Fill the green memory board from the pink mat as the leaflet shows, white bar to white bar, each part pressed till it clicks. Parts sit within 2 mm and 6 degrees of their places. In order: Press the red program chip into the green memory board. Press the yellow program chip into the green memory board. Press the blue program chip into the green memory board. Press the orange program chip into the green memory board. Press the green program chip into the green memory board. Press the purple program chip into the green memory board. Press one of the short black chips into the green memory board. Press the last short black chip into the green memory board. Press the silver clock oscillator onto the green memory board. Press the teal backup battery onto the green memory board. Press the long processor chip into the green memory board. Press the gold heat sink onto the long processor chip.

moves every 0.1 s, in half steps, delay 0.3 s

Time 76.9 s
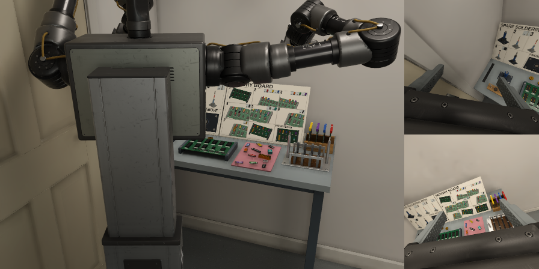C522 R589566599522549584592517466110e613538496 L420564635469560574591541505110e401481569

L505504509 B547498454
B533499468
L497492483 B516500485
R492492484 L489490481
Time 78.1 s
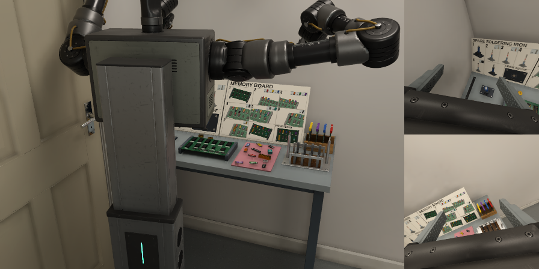C522 R609567602536550579585517450110e613538494 L449565667483560578591541489110e418481606

hold
hold
R500510504499500503500
R495522508499500505500
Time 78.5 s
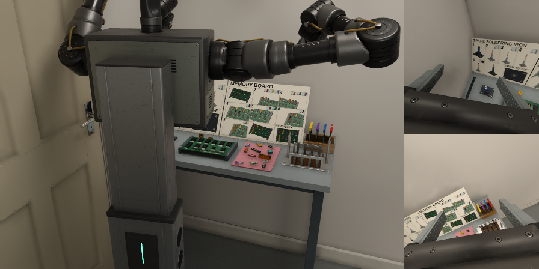C522 R608566601537550579585517450110e613538494 L448565666483560578591541489110e418481606

R488538514497500511500e514524527
R482556525495498515500e518536538
R476572533492498519500e521542548
R469588537490498522500e521546559
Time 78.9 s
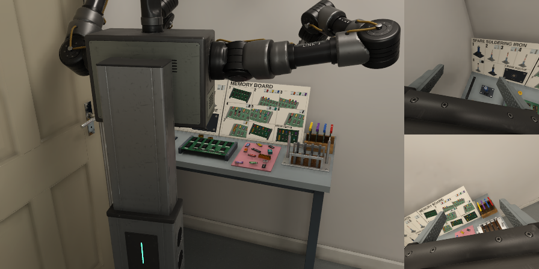C522 R608569603535551578584519450110e613539495 L449565666483560578591541489110e418481606

R455598541488496523500e521548571
R441604542485494521500
R430608542482492520500
R420614541478490518500e508548603 Le500498500
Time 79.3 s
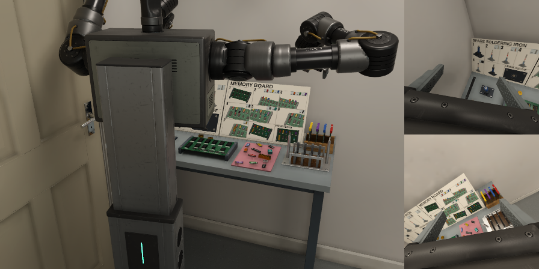C522 R603585610526560576582528450110e617547505 L449565666483560578591541489110e418481606

R414612535478490513500e503538610
R411604530477488509500e494528615
R410604521477486504500e487524615
R419594513476486498500e481516616
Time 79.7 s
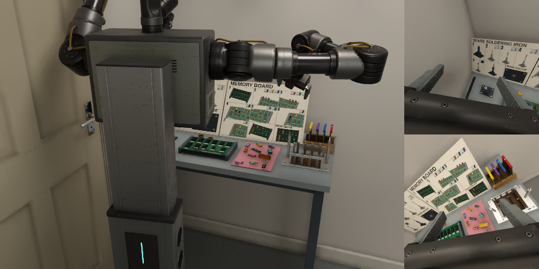C522 R588608618513572568581532450110e620558524 L449565666483560578591541489110e418481606

R429584505477486493500e473508614
R441574498479486489500e469502605
R453564495483486487500e465494593
R468554493485486486500e465490579
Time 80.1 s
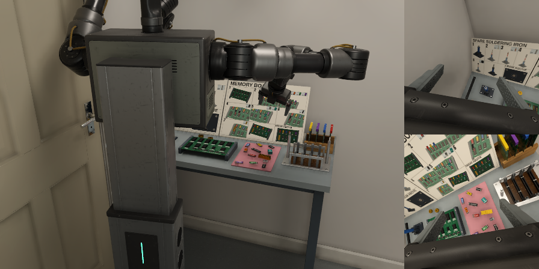C522 R571628623506583556585526453110e618563548 L449565666483560578591541489110e418481605

R480542493488488484500e466486572
R489532493490490483500e466486564
R495524496494492485500e470484551
R499518498496494489500e479490536
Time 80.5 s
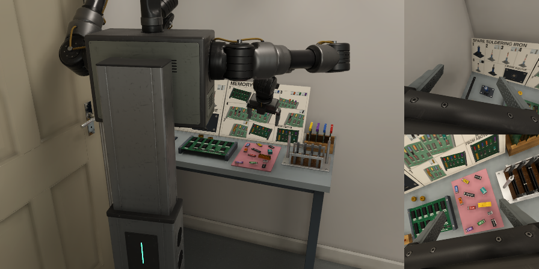C522 R562641622509588546591512460110e611562567 L448565666483560578591541489110e418481605

R501512497496496493500e485494521
R502502499498498497500
hold
R499500498
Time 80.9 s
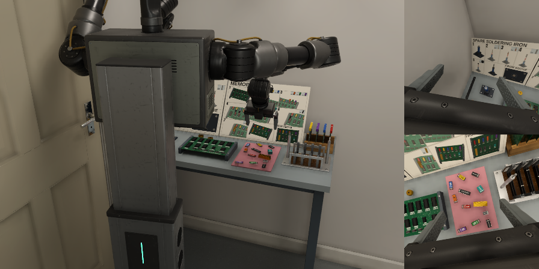C522 R561646621515589543593501464110e606560578 L448565666483560578591541489110e418481606

hold
hold
hold
R498504501499508503460
R497512502498518508460
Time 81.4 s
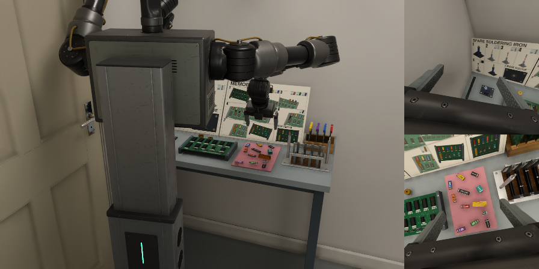C522 R561646621516589543594500465110e605559579 L449565666483560578591541489110e418481605

R493522504495534519460
R491532508493552527460
R488544512492568533460
R486552511489580537460
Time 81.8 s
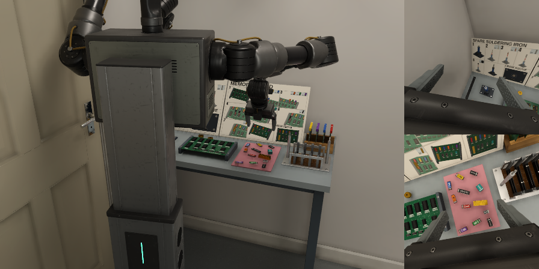C522 R561647621516590541591502460100e604560580 L449565666483560578591541489110e418481605

R486554511488588535471e482526520
R486554511486590532500e481524523
R484556512484590528500
R485554514484588524500
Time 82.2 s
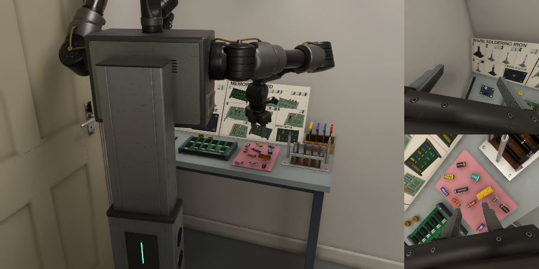C522 R558656623511595529562516423043e602564583 L449565666483560578591541489110e418481605

R486552511483584519500
R489546509485574514500
R490540506487560510500
R491532505490546506500
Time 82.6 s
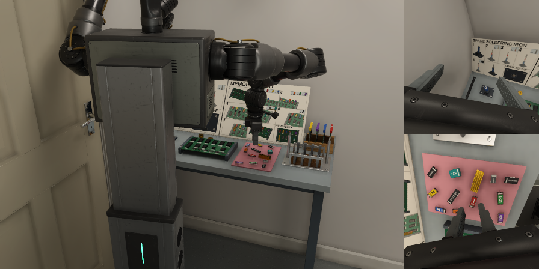C522 R555669626505599511493512401028e597571587 L448565666483560578591541489110e418481605

R495526503493532504500
R497518502497520502500
R498508501
hold
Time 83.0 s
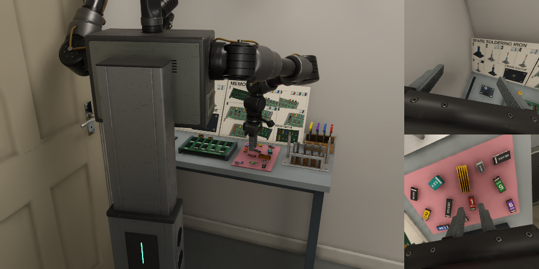C522 R553677627501600501453501411028e593578591 L449565666483560578591541489110e418481605

hold
R500512500
R500524500500498500500
R499528498
R500524500500498500500
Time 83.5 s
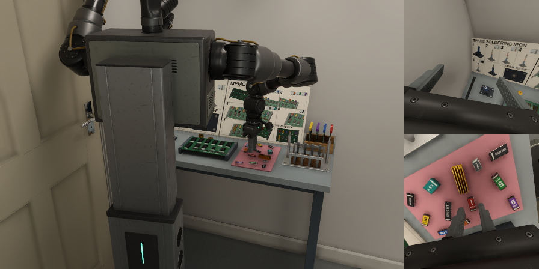C522 R553679628500600500448500414028e592580591 L449565666483560578591541489110e418481605

R500518500
R500510500
hold
R498500501
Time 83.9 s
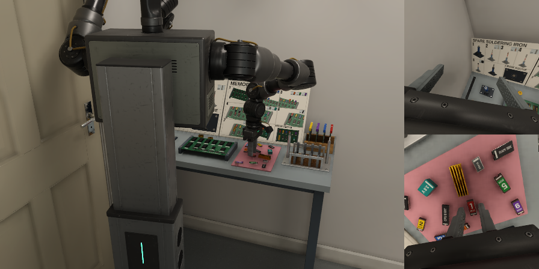C522 R553683628500600500449500414028e590583591 L449565666483560578591541489110e418481605

R498500501500500500472
hold
hold
hold
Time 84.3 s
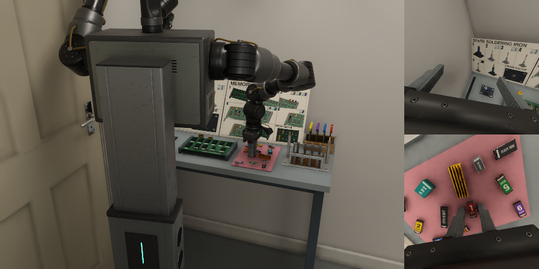C522 R553685628500600500449500414028e590584591 L448565666483560578591541489110e418481605

hold
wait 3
R500488500e500486504
R495476503500496500500
R476466514503482501500
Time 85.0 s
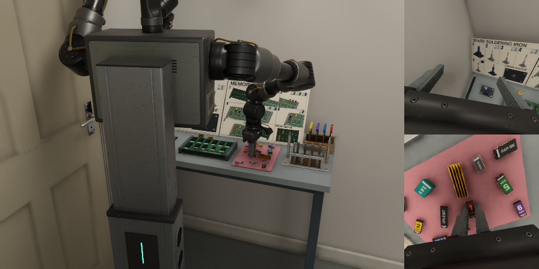C522 R553685628500600500449500414015e590584591 L449565666483560578591541489110e418481605

R453466523506466499500
R424464541519444496500
R402468554532428495500
R390474561540420490500
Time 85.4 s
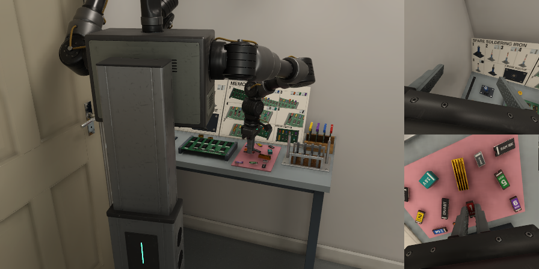C522 R550680630500600501457501410015e589581593 L449565666483560578591541489110e418481606

R385480564540418485500e437498547
R385486564524418481500e411488562
R385490564504418479500e386478570
R386496563482418478500
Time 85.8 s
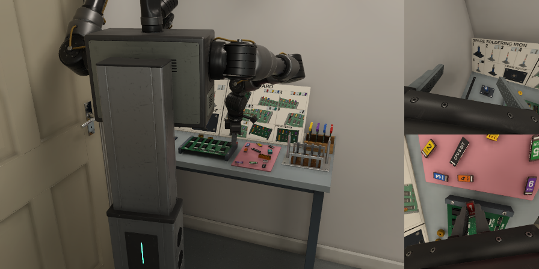C522 R530674641500597524507524403015e582579600 L448565666483560578591541489110e418481606

R392500562467420480500
R402504554465428484500
R412506548469436491500
R429510538479446496500
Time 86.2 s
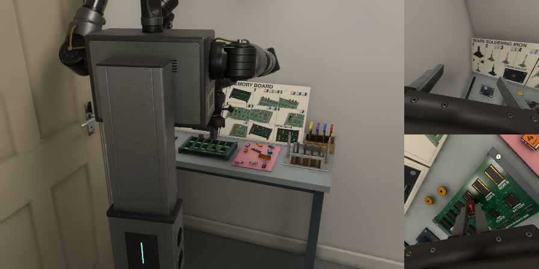C522 R507673654499598521562517424015e559575614 L449565666483560578591541489110e418481605

R444514531487458498500
R464516522497472499500
R480516514500484500500
R497510507
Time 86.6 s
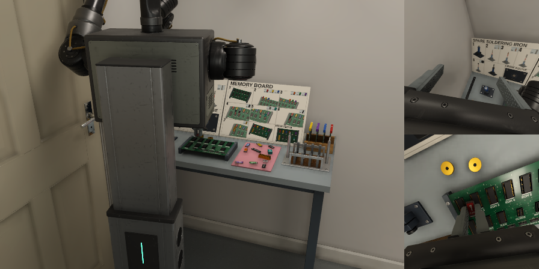C522 R490675663500600501590501456015e525574620 L448565666483560578591541489110e418481605

hold
hold
hold
R498502501
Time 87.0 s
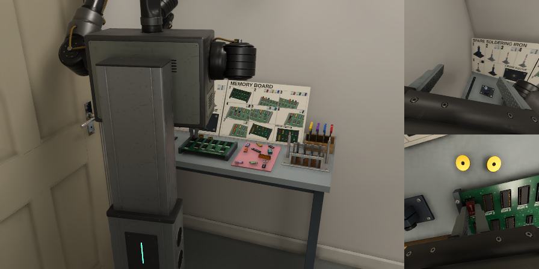C522 R486677665500600500594500465015e513578619 L448565666483560578591541489110e418481605

R498506501502500499500
R500508500
R502508499
R502508499
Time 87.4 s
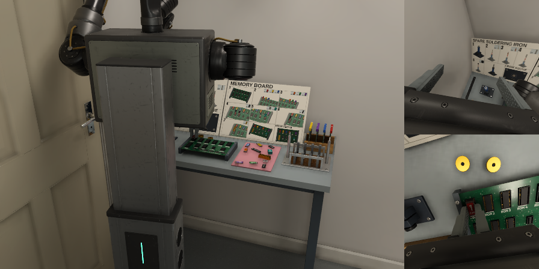C522 R486678666500600500594500465015e513578619 L448565666483560578591541489110e418481605

R500510500
R499512503
R498514501
R498520501
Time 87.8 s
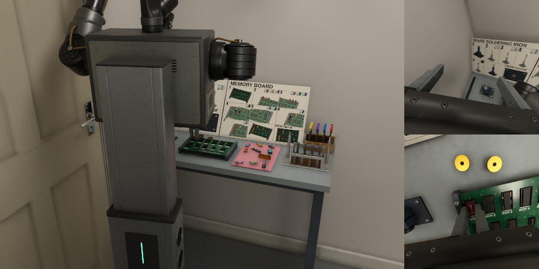C522 R486679665500600500594500465015e512579618 L449565666483560578591541489110e418481605

R500524500
hold
hold
R500514500
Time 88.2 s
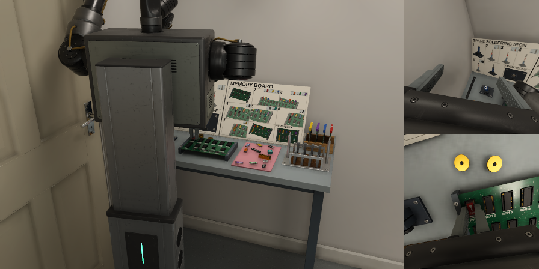C522 R486680665500600500594500465015e511580618 L448564666483560578591541489110e418481606

R500506500
R500500500
R500498500500500500510
R500498500500500500509
hold
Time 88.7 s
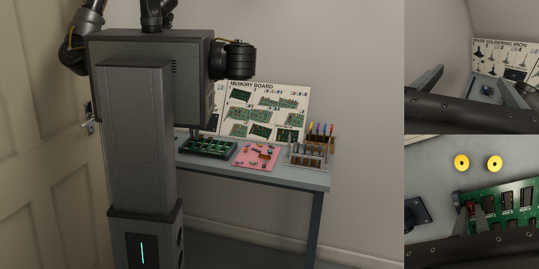C522 R486680665500600500594500465015e512580618 L448565666483560578591541489110e418481606

hold
hold
hold
R502490499
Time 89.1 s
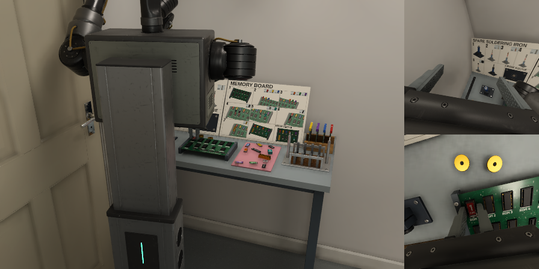C522 R486679665500600500594500465024e512580618 L448565666483560578591541489110e418481605

R506478499502502499500
R528470497505508497500
R554470493511516496525
R579474492524522502500
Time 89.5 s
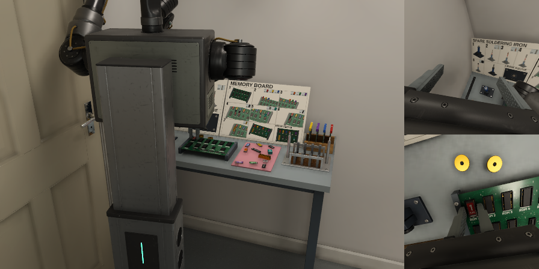C522 R486679665500600500594500465024e513579618 L448565666483560578591541489110e418481605

R598478493537526508500e677490488
R613482491548530513500
R621488488552532518500
R630492483545536513500
